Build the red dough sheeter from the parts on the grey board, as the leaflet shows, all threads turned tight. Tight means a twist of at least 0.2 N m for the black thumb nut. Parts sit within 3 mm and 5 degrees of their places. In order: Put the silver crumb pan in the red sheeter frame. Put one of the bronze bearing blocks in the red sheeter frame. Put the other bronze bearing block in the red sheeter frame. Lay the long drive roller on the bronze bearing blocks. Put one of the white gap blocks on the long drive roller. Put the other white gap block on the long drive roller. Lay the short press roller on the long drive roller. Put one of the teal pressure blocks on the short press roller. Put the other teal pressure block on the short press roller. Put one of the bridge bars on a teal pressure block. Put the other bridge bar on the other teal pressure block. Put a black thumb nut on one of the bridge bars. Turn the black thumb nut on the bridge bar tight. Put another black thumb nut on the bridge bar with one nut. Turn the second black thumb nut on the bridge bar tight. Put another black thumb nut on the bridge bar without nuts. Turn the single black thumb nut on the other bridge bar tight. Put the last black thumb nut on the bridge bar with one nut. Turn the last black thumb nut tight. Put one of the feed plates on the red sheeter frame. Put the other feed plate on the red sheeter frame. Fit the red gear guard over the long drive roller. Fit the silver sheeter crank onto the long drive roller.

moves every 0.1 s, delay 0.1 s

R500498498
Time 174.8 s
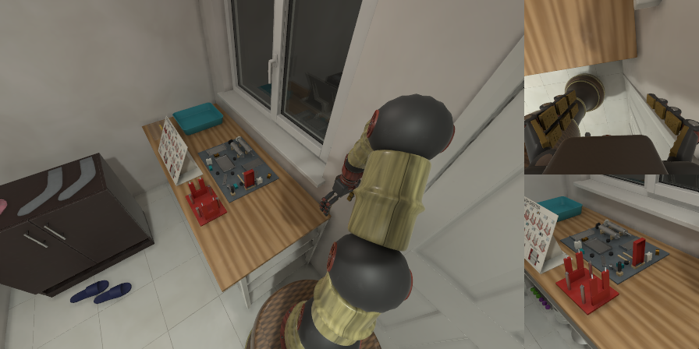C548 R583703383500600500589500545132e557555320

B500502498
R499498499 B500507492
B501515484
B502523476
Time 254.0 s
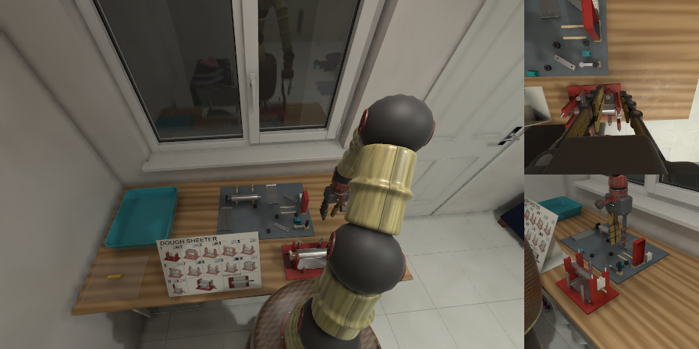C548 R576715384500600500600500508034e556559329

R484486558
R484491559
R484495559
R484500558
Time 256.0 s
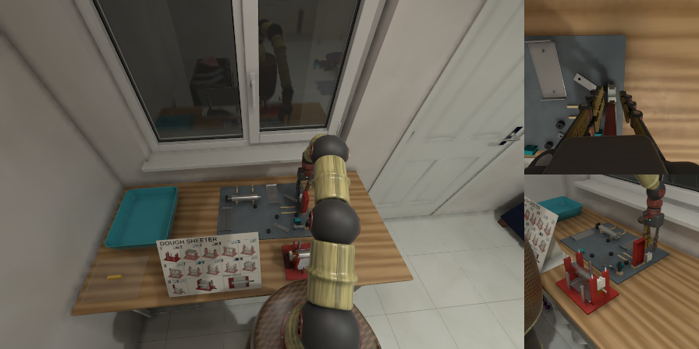C548 R561753444499600500600501510034e550611368

R500507499
R500516498500501499500
R500520497
R500517498
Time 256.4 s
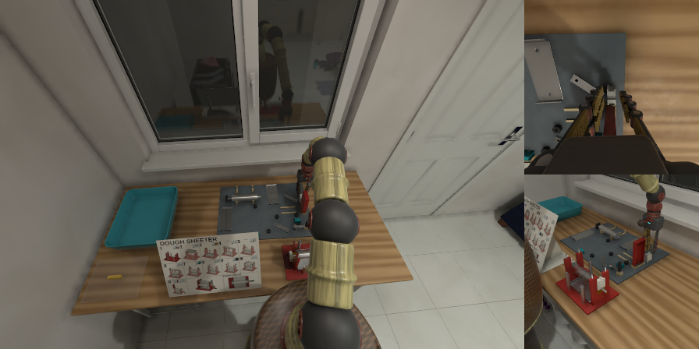C548 R561758444500600500600500509034e550614369

R500511499
R499506498
hold
R499499498
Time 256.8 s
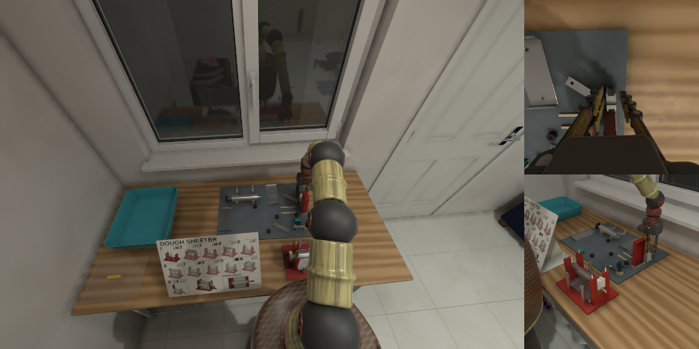C548 R561763444500600500600500509034e550619370

hold
hold
hold
R500498499500500500466
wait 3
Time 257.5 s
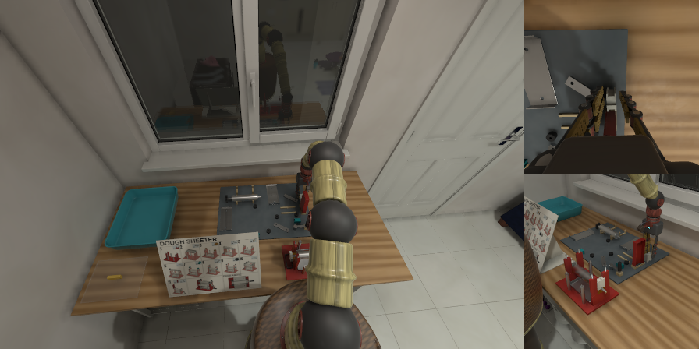C548 R561764444500600500600500509032e550619371

hold
hold
hold
hold
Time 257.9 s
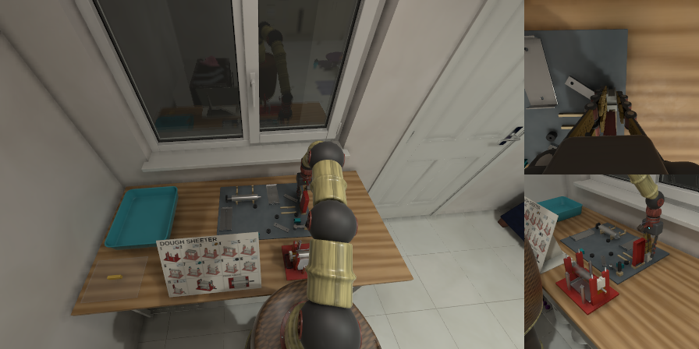C548 R561764444500600500600500509019e550619371

hold
hold
R500492498
R500479498
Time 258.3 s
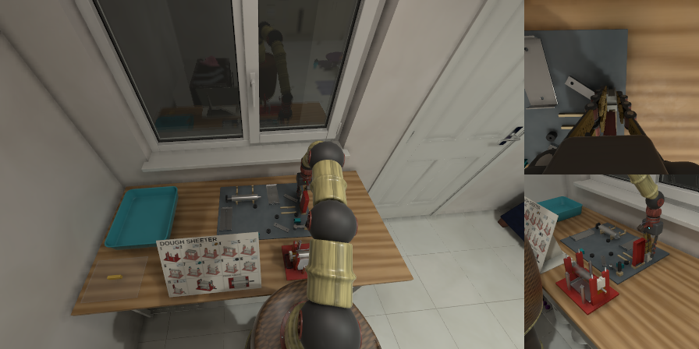C548 R561763444500600500600500509018e550618370

R500462499
R499446499
R499437498
R499434498
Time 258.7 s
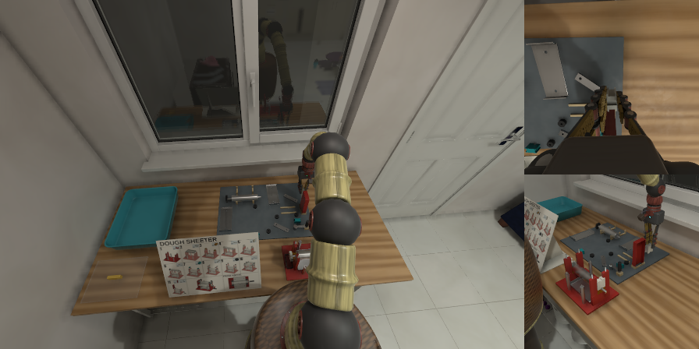C548 R561743444500600501600500509018e549603365

R499434496
R498436490
R495443478
R491456461
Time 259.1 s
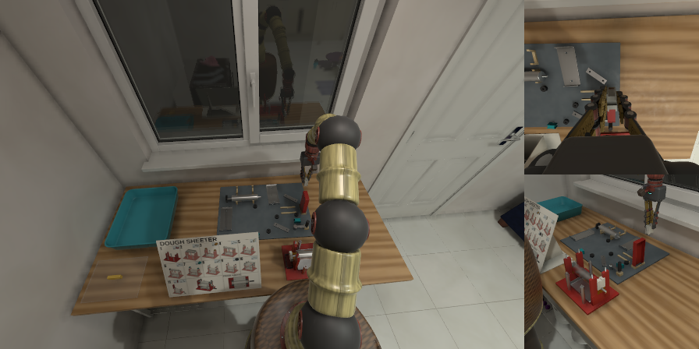C548 R560717439500600501600500509018e548584355

R488472448
R486489440
R486500437
R486505436
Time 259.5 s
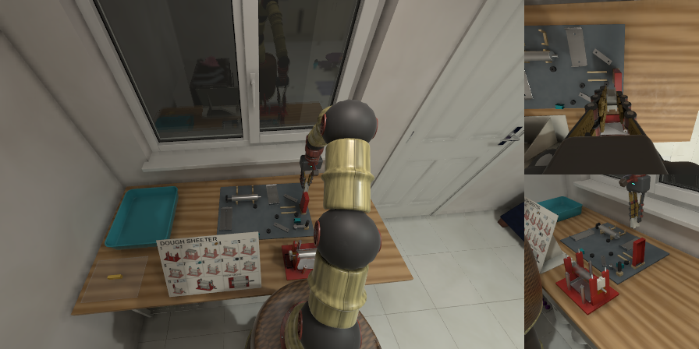C548 R555711420500600501600500509018e545570345

R486505437
R485505436
R485505436
R486505436
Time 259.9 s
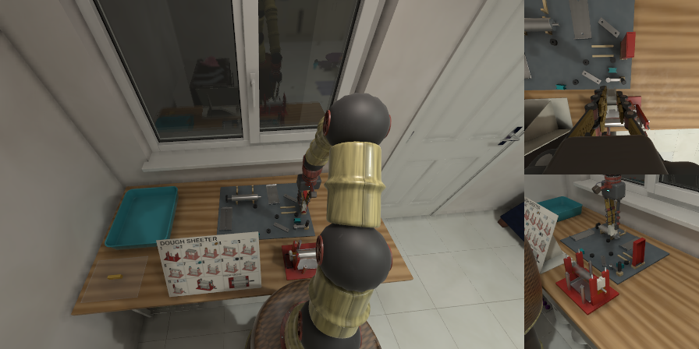C548 R549714393500600501600500509018e542561332

R486505436
R486505436499501501500
R486506439
R488507445
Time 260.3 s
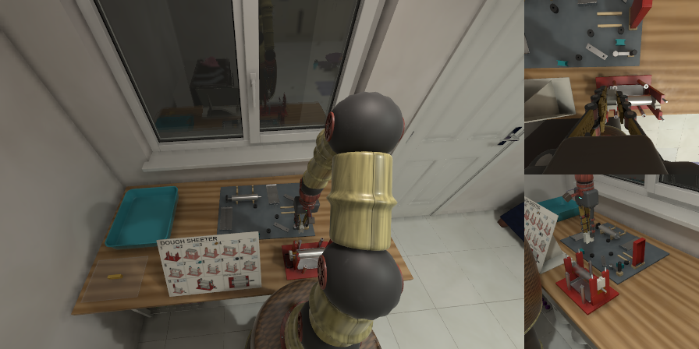C548 R543716366500600501600500508018e540554321

R490510458
R494517475
R498518489
R500513497
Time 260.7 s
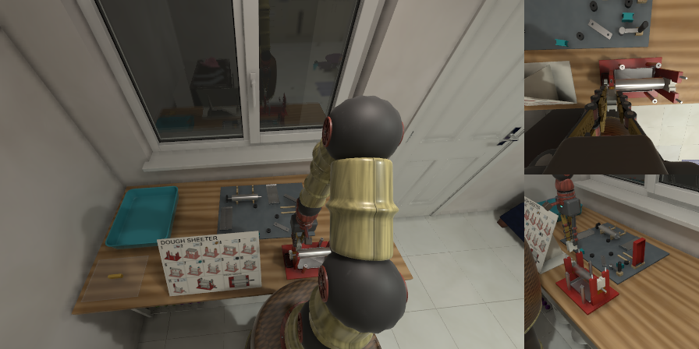C548 R540723352500600500600500508018e538554319

R501506499
Re499501515
hold
hold
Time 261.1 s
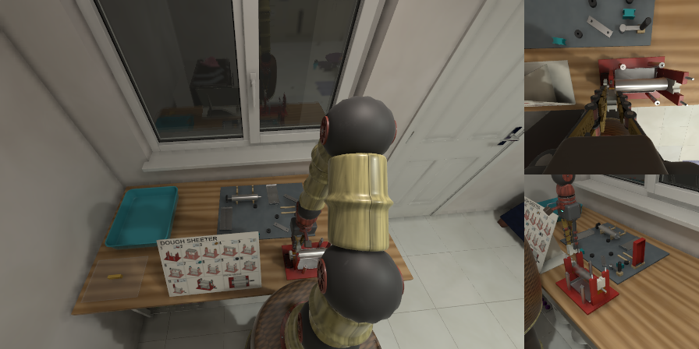C548 R540725351500600500600500508018e538556322

R500499499
hold
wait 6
R500504499
R500511499
